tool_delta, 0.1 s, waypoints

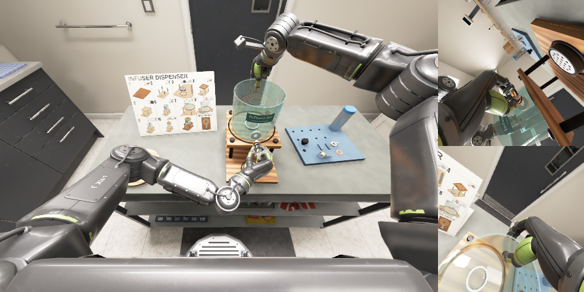R 145 310 557, 0 100 0, 3 0 100, 34, tips 15 23 124, 23 71 125, 7 72 125, -10 40 66, -21 39 60. L 139 426 320, 8 -3 100, -100 -4 8, 8, tips 15 -36 124, 24 -60 125, 6 -56 124, -10 -42 58, -21 -41 52. Base. Head 0 52. Camera 599, 0 78 62, 100 0 0

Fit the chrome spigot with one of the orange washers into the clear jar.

R500500500500500500501t500500500i501500499m499499500r500500500l501500499 L500500502500501500492t500498500i500501500m500500499r500500501l500500501 B500501500 E499495
